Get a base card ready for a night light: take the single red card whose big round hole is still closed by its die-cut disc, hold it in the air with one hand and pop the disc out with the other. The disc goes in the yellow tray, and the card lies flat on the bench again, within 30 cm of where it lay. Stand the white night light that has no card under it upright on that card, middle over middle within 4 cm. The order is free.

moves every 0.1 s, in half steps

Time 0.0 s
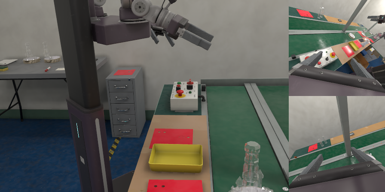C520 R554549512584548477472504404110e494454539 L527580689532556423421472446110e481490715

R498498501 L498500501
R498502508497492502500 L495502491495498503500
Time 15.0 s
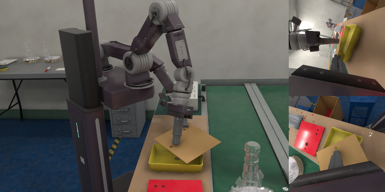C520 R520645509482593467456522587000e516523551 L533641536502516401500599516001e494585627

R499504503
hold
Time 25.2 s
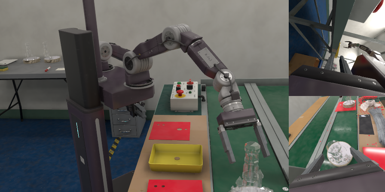C520 R570628446513571431402500482101e527547537 L490663627542501409501400499022e482606709

R504526472
R503516482
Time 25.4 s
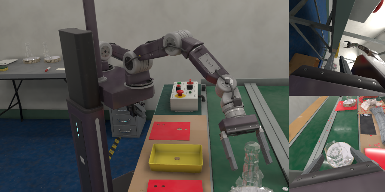C520 R571632443513571431402500482101e528552534 L490663627542501409501400499022e482606709

R503508489
R500504496
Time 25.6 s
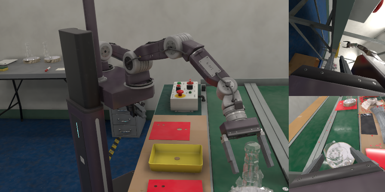C520 R571633442513571431402500482101e528554534 L490663627542501409501400499022e482606709

R499500498
hold
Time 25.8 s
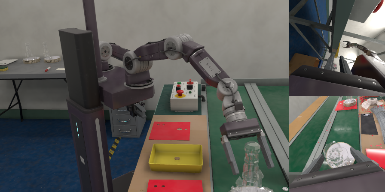C520 R571633441513571431402500482101e528554533 L490663627542501409501400499022e482606709

R498498501499500498460
R499498503499500498460
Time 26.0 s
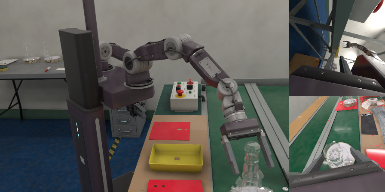C520 R571633441514571430402501481101e528554533 L490663627542501409501400499022e482606709

R499496503500500500460
R499498503500500500460
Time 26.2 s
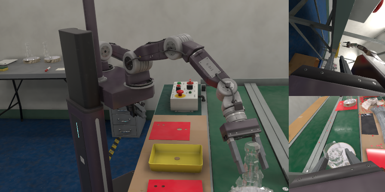C520 R571633441514571430402501481061e528554533 L490663627542501409501400499022e482606709

R498498501500500500460
R498498501500500500460
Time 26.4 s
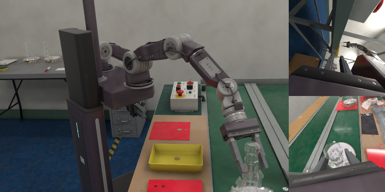C520 R571633441514571430402501481054e528554533 L490663627542501409501400499022e482606709

R498498501500500500460
R498498501500500500490
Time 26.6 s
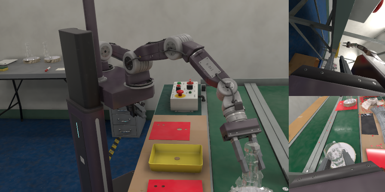C520 R571633441514571430402501481041e528554533 L490663627542501409501400499022e482606709

R498498501500500500490
R498498501500500500490
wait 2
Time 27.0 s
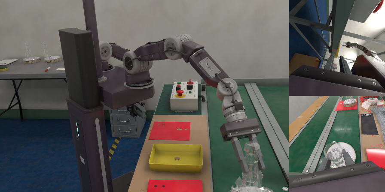C520 R571633441514571430402501481041e528554533 L490663627542501409501400499022e482606709

hold
hold
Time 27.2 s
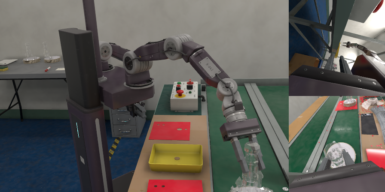C520 R571633441514571430402501482041e528554533 L490663627542501409501400499022e482606709

R499486505
R496474509
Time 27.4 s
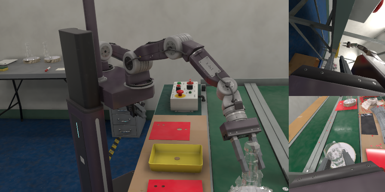C520 R571632442514571431402501481041e528554533 L490664627542501409501400499022e482606709

R496450516
R495432526499504498500
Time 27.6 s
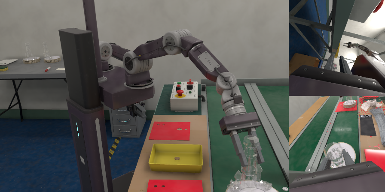C520 R571627443513571431402501482041e527550535 L490663627542501409501400499022e482606709

R491422545500512500500
R488420563500518500500
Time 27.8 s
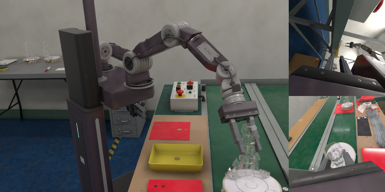C520 R570619449510571430401501487041e526543539 L490663627542501409501400499022e482606709

R484426579498522501500
R481436590498524501500
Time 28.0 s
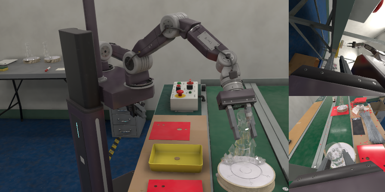C520 R568611457504571429400500495041e526535545 L490664627542501409501400499022e482606709

R476448598500526500500
R472458602500528500500
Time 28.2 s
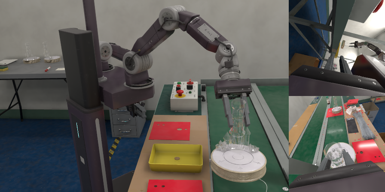C520 R566606468497571429400501505041e525529552 L490664627542501409501400499022e482606709

R469468604500528500500
R465474606500526500500
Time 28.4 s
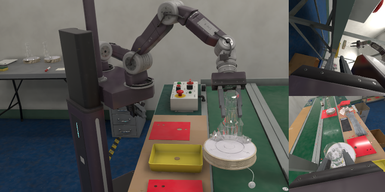C520 R563603479490571430401501514041e525525558 L490664627542501409501400499022e482606709

R463478607500524500500
R462482608500524500500
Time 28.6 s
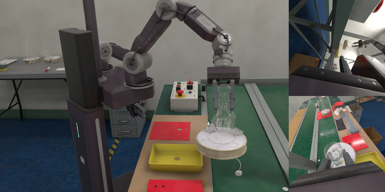C520 R559601490485571431403501523041e523521564 L490664627542501409501400499022e482606709

R462488608500522500500
R462490608500522500500
